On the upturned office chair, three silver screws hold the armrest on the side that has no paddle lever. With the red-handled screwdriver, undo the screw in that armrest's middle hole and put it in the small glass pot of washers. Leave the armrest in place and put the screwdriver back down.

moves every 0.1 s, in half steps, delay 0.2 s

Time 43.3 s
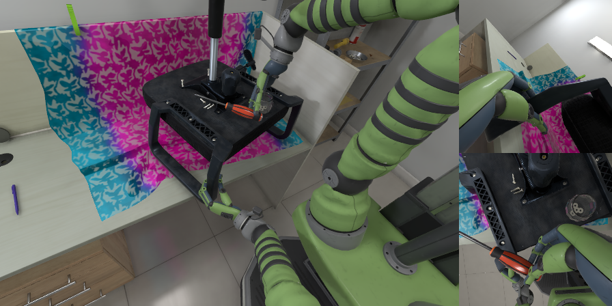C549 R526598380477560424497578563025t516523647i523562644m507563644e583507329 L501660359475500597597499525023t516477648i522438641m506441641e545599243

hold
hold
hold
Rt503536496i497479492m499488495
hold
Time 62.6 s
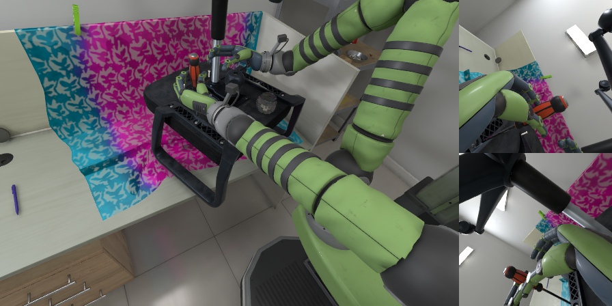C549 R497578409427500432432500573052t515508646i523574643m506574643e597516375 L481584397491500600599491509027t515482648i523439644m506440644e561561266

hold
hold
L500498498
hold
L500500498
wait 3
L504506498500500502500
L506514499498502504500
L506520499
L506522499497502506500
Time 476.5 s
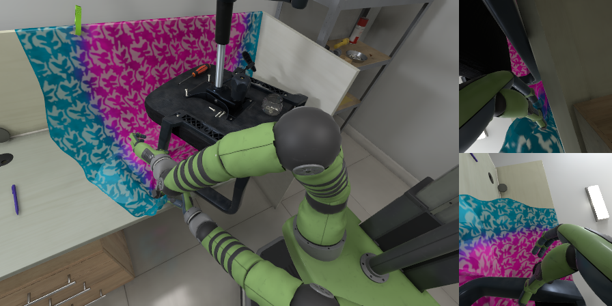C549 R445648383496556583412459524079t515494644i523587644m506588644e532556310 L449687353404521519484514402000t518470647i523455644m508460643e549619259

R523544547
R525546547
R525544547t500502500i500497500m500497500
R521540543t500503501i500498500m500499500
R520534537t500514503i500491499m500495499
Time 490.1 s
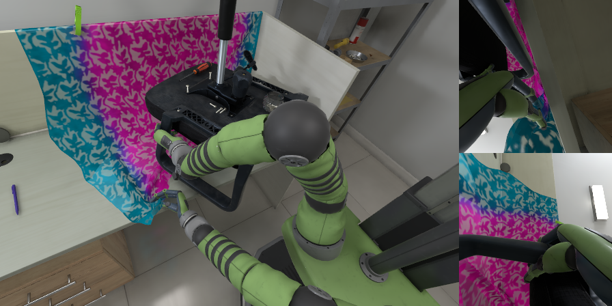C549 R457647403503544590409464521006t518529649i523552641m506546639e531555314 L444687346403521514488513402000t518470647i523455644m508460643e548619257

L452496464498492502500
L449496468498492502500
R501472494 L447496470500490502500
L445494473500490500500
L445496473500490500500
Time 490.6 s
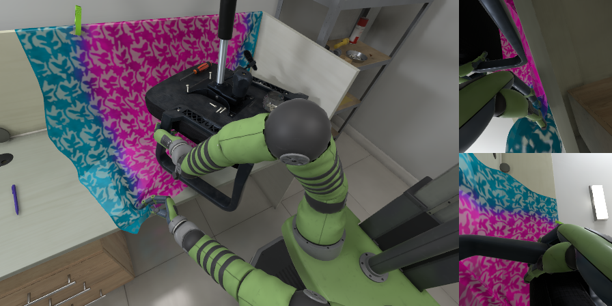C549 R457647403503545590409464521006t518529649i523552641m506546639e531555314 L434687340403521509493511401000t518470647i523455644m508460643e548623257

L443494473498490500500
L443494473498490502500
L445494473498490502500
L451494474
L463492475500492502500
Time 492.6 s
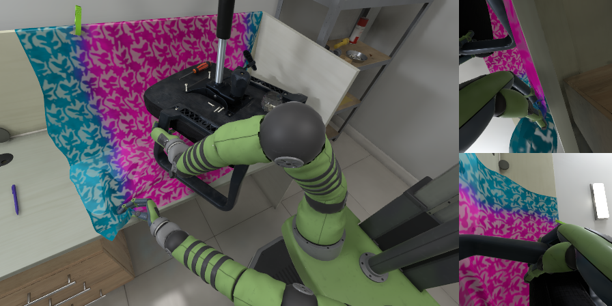C549 R454647405505544589410464523006t518529649i523552641m506547639e529557314 L421687336402522503499511401000t519470647i523455644m508460643e548636261

R475474539498512504500 L511492511
R473474543495514505500 L511494511
R470474547495514505500 L511494511
R470474553497516506500 L509494507
R469474555497516506500e457536519
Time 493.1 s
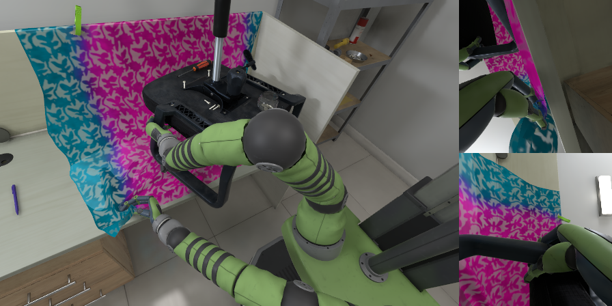C549 R448647412512544589412464530006t518529649i523552641m506547639e522562315 L422687339402521503499511401000t519470647i523455644m508460643e549635263

R469474557497516506500
R469472557495516505500
R469472559495516505500
R471472561497518506500
R471472561497518506500 L504494496
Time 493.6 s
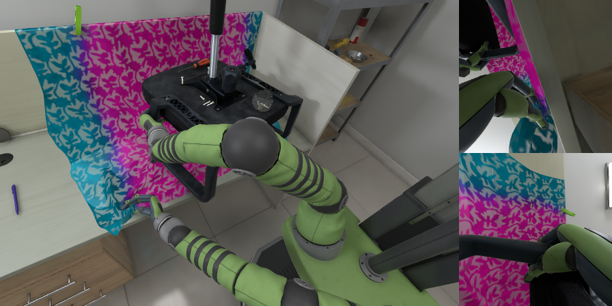C549 R443648422519544588414464537006t518529649i523552641m506547639e515569317 L423687340402521503499511401000t519470647i523455644m508460643e549635264

R475470559497516506500
R477470560497516506500
R479470558497516506500
R481468556497516506500
R484470554497514506500
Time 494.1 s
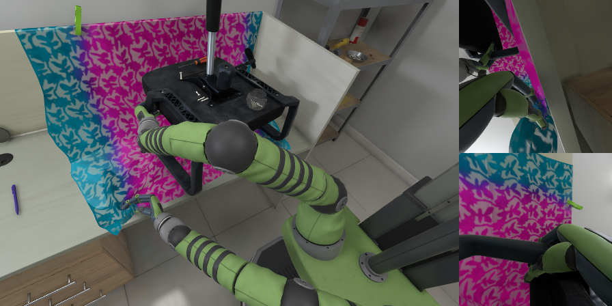C549 R437648433528544585418464545006t518529649i523552641m506547639e507576323 L423687340402521503499511401000t519470647i523455644m508460643e549635264

R488468551497514508500
R490468547497512508500
R491468541497512508500
R494468538497510506500
R496468532497510506500
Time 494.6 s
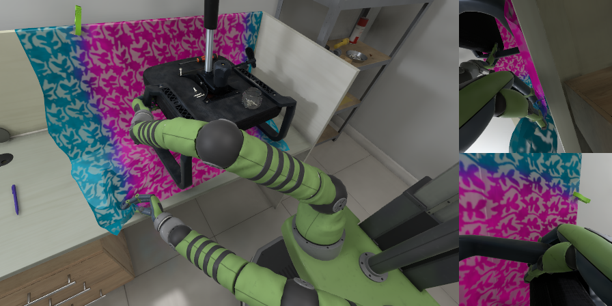C549 R433649442535544583422464551006t518529649i523552641m506547639e502582330 L423687340402521503499511401000t519470647i523455644m508460643e549635264

R497466526
R500466518497506508500
hold
hold
hold
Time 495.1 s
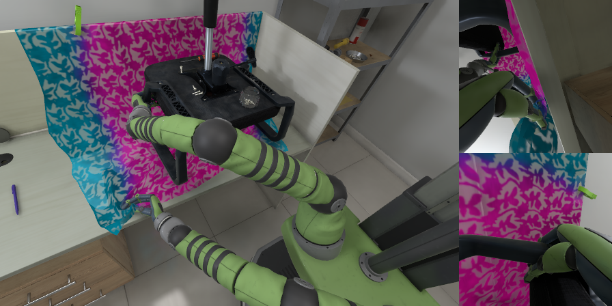C549 R432649448538544582424464555006t518529649i523552641m506547640e499586335 L423687340402521503499511401000t519470647i523455644m508460643e549635264

hold
hold
hold
R503472494
R503476494
R503482494
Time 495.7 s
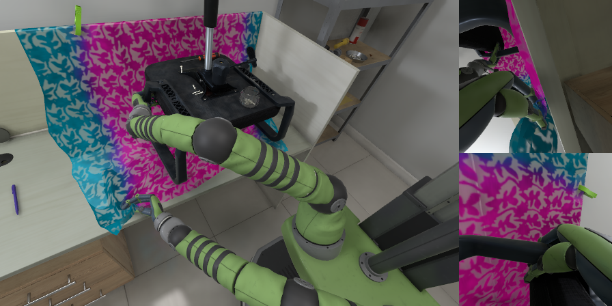C549 R432649448538544581425464555006t518529649i523552641m506547640e499586336 L423687340402521503499511401000t519470647i523455644m508460643e549635264

R501486494
R503488494
R503490492
R505490493
R505490495
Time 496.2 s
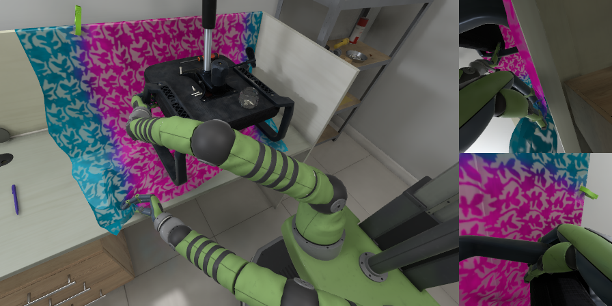C549 R431651447538543582424464555006t518529649i523552641m506547639e499588335 L423687340402521503499511401000t519470647i523455644m508460643e549635264

R505494493
R505500493
R503504490
R503510490
R503514490
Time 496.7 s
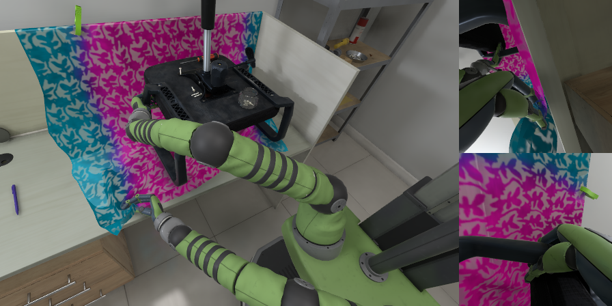C549 R431652447539543582425463555006t516530649i523553641m506548640e498589335 L423687340402521503499511401000t519470647i523455644m508460643e549635264

R505516491
hold
hold
R505514491
Rt504526496m500495499
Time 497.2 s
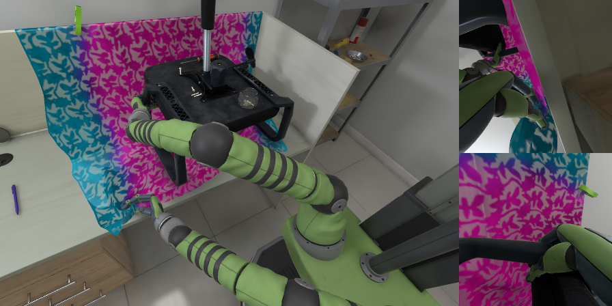C549 R431652447538544581426462556005t514531648i523553641m506549640e497590336 L423687340402521503499511401000t519470647i523455644m508460643e549635264

hold
hold
Rt503524495m499494497
hold
R505514489
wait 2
Rt505528496m500496499
hold
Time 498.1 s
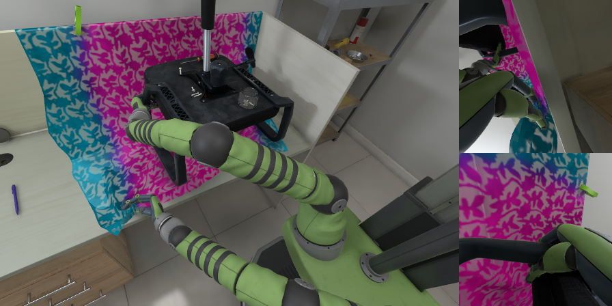C549 R431652447538544581426462556005t515532649i523553641m506549640e497590336 L423687340402521503499511401000t519471647i523455644m508460643e549636264

hold
Rm500494498
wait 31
R505524495t503519497i497488496m499496499 L502496496t499463493i494521488
R505522495t501506500i499496499m500499500 L506496499t498478498i497509494m498501497
R503520494t500499500i501500500m500501500 L508496499t497505501i500486500m499480501
R503518494t501499500i501501500 L510498499t496525499i500476500m500466501
R503516494t501498500i500501500m500501500 L510498501t498532497i500471500m499472500
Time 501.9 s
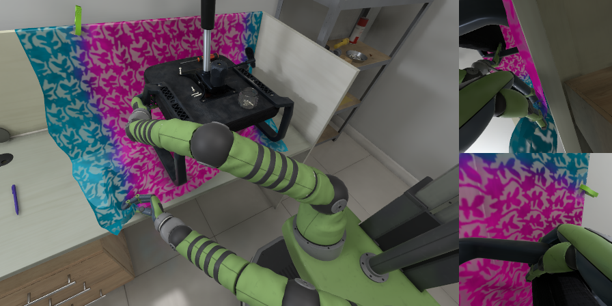C549 R431652447538545581426462556006t515532649i523555641m506550640e497590336 L423687340402521503499511401000t518469647i523453644m507457643e549635264

R501514494t501499500i500501499m500502499 L512500503t499522497i499477500m498480499
R500512496t501494500i500505500m500508500 L510498503t500507499i500490500m499492500
R500510496t500482499i500514502m500515502 Lt500501500i500499500
Rt500476497i500522502m500525503
Rt499477496i499522501m500522502
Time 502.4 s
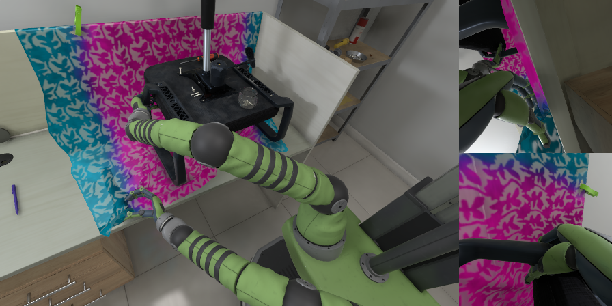C549 R431653447538545581426462556015t516527649i524559641m506555640e497590336 L424687340402521503499511401061t515497645i523420644m506422643e549634264

Rt500482496i499516500m500519501
Rt500490498 L506496499
Ri500502501 L518496488
R500496496i500500501 L533496478e492458469
R489486487 L549498463
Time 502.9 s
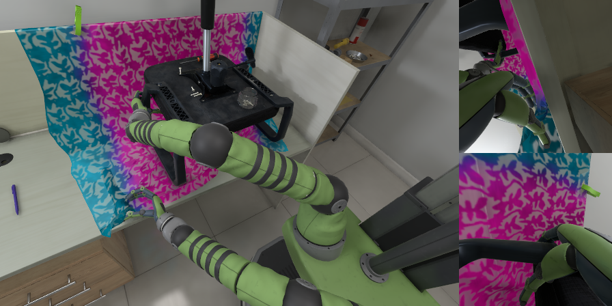C549 R430654447538546581426462556078t515495644i523587643m507587643e497591336 L425687340402521503499511401061t515497645i523421644m506421644e549633263

R475472475 L560498455
R454456460 L566498449
R440442447 L569496448
R433434436498502502500 L569496448
R434434428495506505500 L569492448498500500500
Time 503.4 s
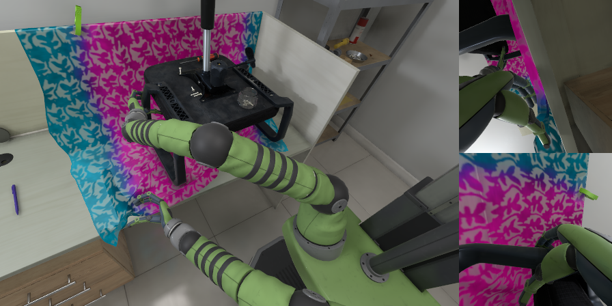C549 R426650443538546581426463556078t515494644i523587644m507588643e497590336 L434687334402521503499511401061t515497645i523422644m506421644e548619254

R447446421488512515500 L568488450498502500500
R460460415481518524500 L566482449498504498500
R474474412476522529500 L565478447
R482480411476526533500 L564474449500504496500e512442445
R486484412474526533500 L564472449e514444445
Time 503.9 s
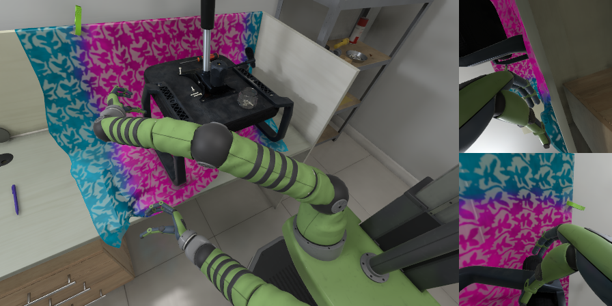C549 R415641429539554575433461563078t515494644i523587644m507588643e497590336 L447686324402521504498510401061t515497645i523422644m506421644e549607245

R488486412474528533500 L564472449500504496500
R490486412474528535500 L564470449
R490486412474528535500 L564470449500506498500
R492488412474528535500 L564472451
R493490409474526535500 L562474453500504496500
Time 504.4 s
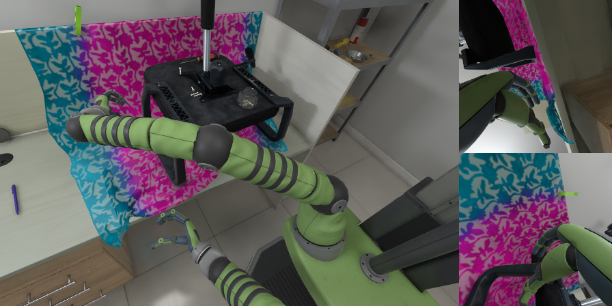C549 R412639413537571559451460578078t515494644i523587644m507588643e497591335 L458682316403523506496510401061t515497645i523422644m506421644e551598237

R495500403474526533500 L555476456498504496500
R500508397474526533500 L547478463
R503516392474528533500 L533484474
R505520388474528533500
R505522386474526533500
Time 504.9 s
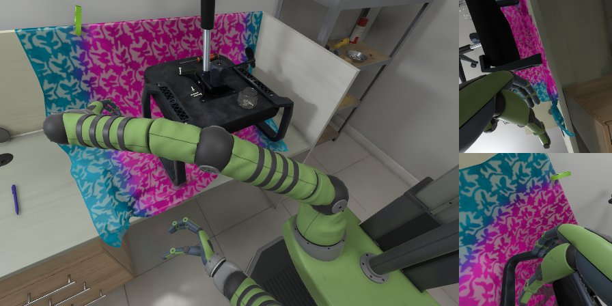C549 R410640392526589538477468592078t515494644i523587644m507588643e498589331 L470677307404526509493510401061t515497645i523422644m506421644e557587228

R505522386474526533500
R507522392474524531500
R506520398476524529500
R506518412479520526500
R507514426484518520500
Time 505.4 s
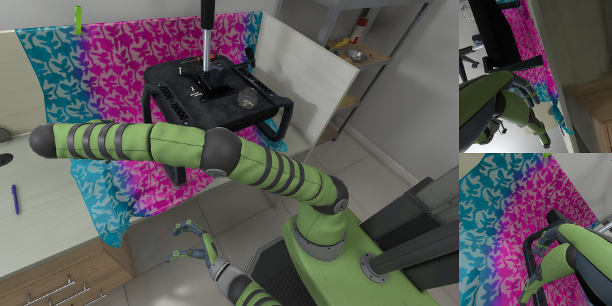C549 R410645370511598519499481598078t515494644i523587644m507588643e502584326 L471676306404526509493510401061t515497645i523422644m506421644e557587228

R506510448488512513500
hold
hold
R502498496
hold
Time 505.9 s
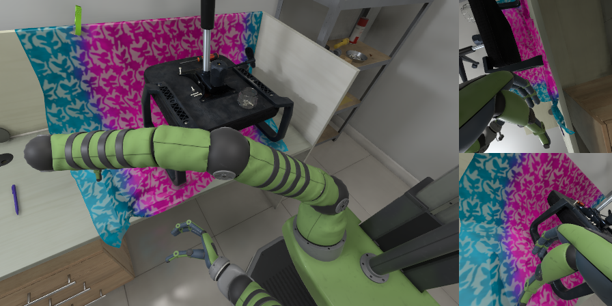C549 R410648358501600509510491599078t515494644i523587644m507588643e503581323 L471676306404526509493510401061t515497645i523422644m506421644e557587228

hold
R495524493498488502500
R489552489496478502500
R482584484492466501500
R476602481492460499500
R474612481490456499500
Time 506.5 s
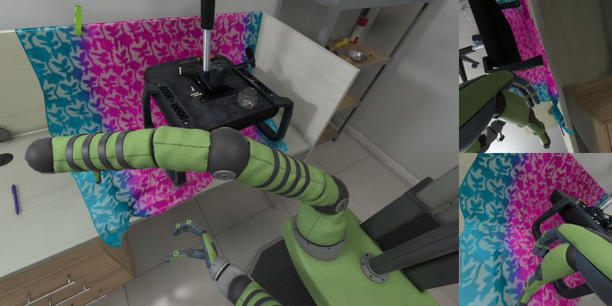C549 R409651357501600508506492600078t515494644i523587644m507588643e504581323 L471676306404526509493510401061t515497645i523422644m506421644e557587228

R474614479490456501500
R478612483492462501500
R482608486492470501500e479534510
R489598491496480502500e477538507
R495586493496488502500
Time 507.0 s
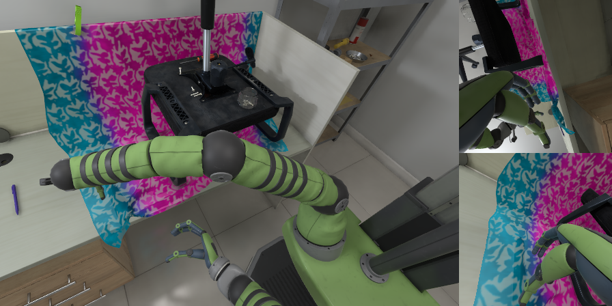C549 R404674353500600502477498597078t515494644i523587644m507588643e501585324 L471676306404526509493510401061t515497645i523422644m506421644e557587228

R500570498
R500552498
R500532504
R495514507
R490504515
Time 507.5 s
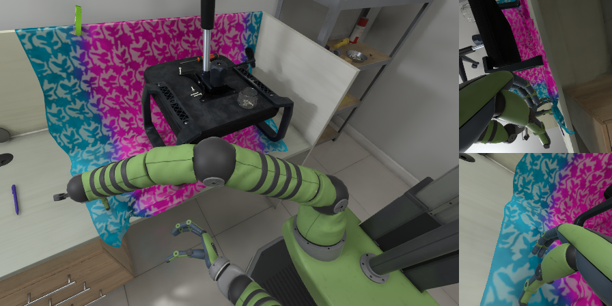C549 R402690352500600500470500595078t515494644i523587644m507588643e498591324 L471676306404526509493510401061t515497645i523422644m506421644e557587228

R483500522
R478500530t500502500i500496499m500498500
R476500535t500510502i500491499m500495500
R473498537t500517504i500488499m499492500
R473498539t500512503
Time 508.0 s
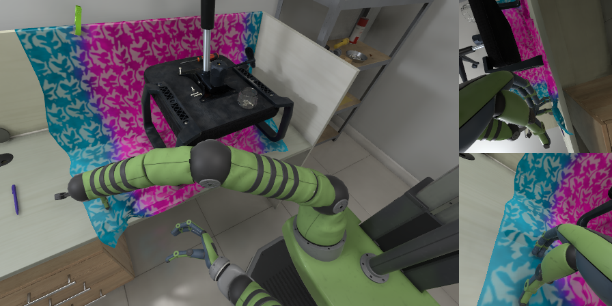C549 R400691355500600500470500595077t515494644i523585644m507587643e496594326 L471676306404526509493510401061t515497645i523422644m506421644e557587228

R473500537m500495500
R476502535502500500500t501494498i500508501m500503500
R478502532t501488496i500514501m500508500
R481498526t501487496
R488478517t501491497
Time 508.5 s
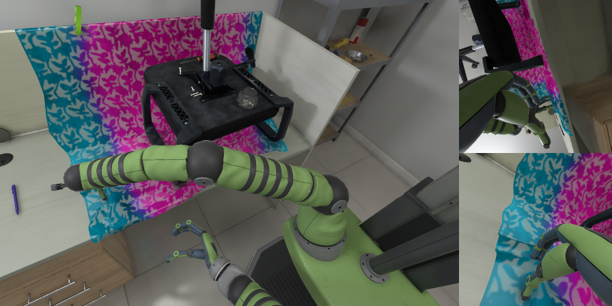C549 R394691362500600499470501595065t514500645i523579644m506581643e493601331 L471676306404526509493510401061t515497645i523422644m506421644e557587228

R495454509i501503500
R504420498t500499499
R516396486502496502500t499501500
R534392466504494502500t499502500
R555400446508490503500i500499500
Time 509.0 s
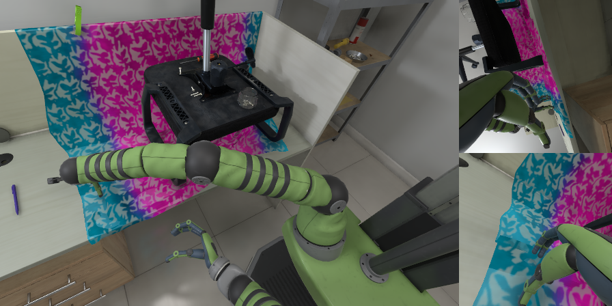C549 R392684365500600500470500595080t516493643i523588644m506587643e493598332 L471676306404526509493510401061t515497645i523422644m506421644e557587228

R569412428510486503500
R578420419512484503500t500499500
R582424415511482505500
R584426415511484505500
R584428415509484505500
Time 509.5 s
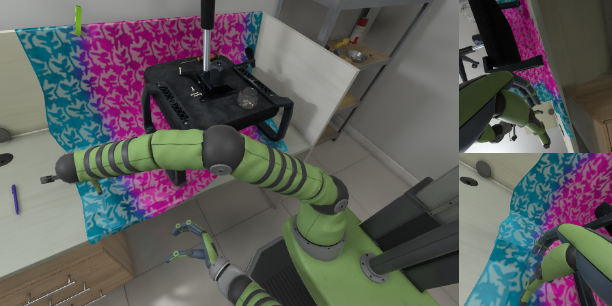C549 R400668356498600504464495593077t515495644i523587644m506587643e503581326 L471676306404526509493510401061t515497645i523422644m506421644e557587228

R585428413510484503500e585416476
R585428413512482503500
R584428415512482503500
R580432419512484503500
R575436424510486503500
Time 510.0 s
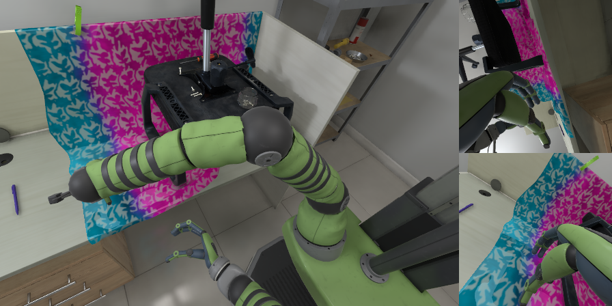C549 R417653339493599511453486587078t515494644i523587644m506587643e524559319 L471676306404526509493510401061t515497645i523422644m506421644e557587228

R566444431508488503500
R557452442508490503500
R539466460506492503500
hold
R511490491
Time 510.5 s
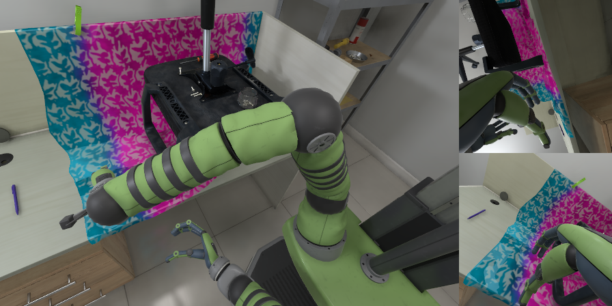C549 R430642326489598516446480582078t515494644i523587644m506587643e536551319 L471676306404526509493510401061t515497645i523422644m506421644e557587228

hold
R504496498
hold
hold
hold
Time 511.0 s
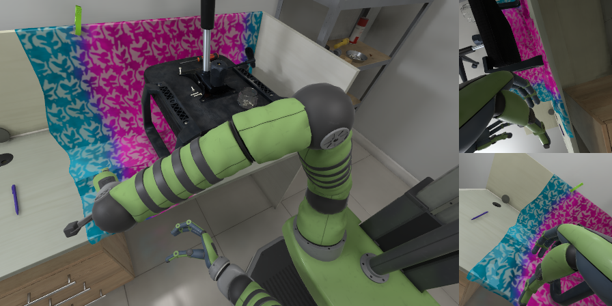C549 R432641324488598517445479581078t515494644i523587644m506587643e537550319 L471676306404526509493510401061t515497645i523422644m506421644e557587228

hold
hold
hold
hold
hold
